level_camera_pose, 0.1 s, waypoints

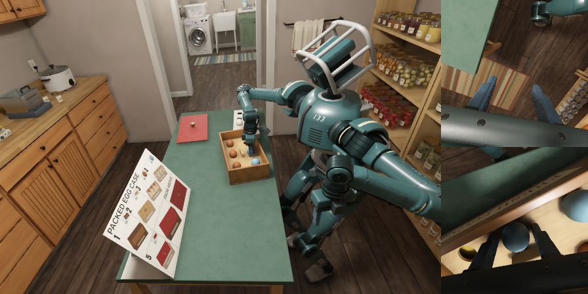R 81 783 1028, -1 100 0, -12 0 -99, 56. L 268 660 482, 0 100 0, 99 0 14, 60. Base. Camera 839, -6 58 81, 99 10 0
R520696507499600500488500401056 L567665370500600500599500514060 B500500500

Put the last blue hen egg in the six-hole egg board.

R520678510499600500488499401056 L567665371
